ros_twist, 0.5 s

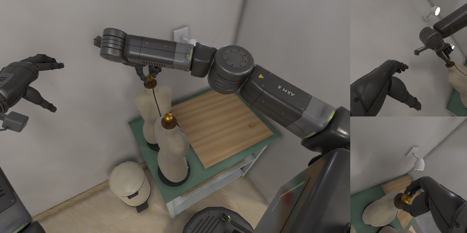R 618 -136 1185, -1 -5 -100, 18 -98 4, 21, tips 16 28 124, 24 65 126, 6 63 124, -10 41 58, -22 41 53. L 644 146 1316, 33 -47 -82, -47 67 -58, 96, tips 15 12 123, 21 -106 124, 4 -106 125, -13 -107 122, -28 -104 102. Base. Camera 164 170 1640, 44 -41 -80, -72 -70 -3

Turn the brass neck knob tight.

right_twist: {linear: {x: 0.000, y: -0.004, z: 0.000}, angular: {x: 0.00, y: 0.00, z: 1.09}}
right_gripper: {position: 0.028}
right_thumb: {thumb_x: -0.002, thumb_y: -0.016, thumb_z: 0.001}
right_index: {index_x: 0.002, index_y: 0.014, index_z: 0.001}
right_middle: {middle_x: 0.000, middle_y: 0.010, middle_z: 0.001}
right_ring: {ring_x: 0.000, ring_y: 0.000, ring_z: 0.003}
right_little: {little_x: 0.000, little_y: 0.000, little_z: 0.000}
left_twist: {linear: {x: 0.000, y: -0.001, z: 0.000}, angular: {x: 0.00, y: 0.00, z: 0.00}}
left_gripper: {position: 0.096}
left_thumb: {thumb_x: 0.000, thumb_y: 0.000, thumb_z: 0.000}
left_index: {index_x: 0.000, index_y: 0.000, index_z: 0.000}
left_middle: {middle_x: 0.000, middle_y: 0.000, middle_z: 0.000}
left_ring: {ring_x: 0.000, ring_y: 0.000, ring_z: 0.000}
left_little: {little_x: 0.000, little_y: 0.000, little_z: 0.000}
cmd_vel: {linear: {x: 0.000, y: 0.000}, angular: {z: 0.000}}
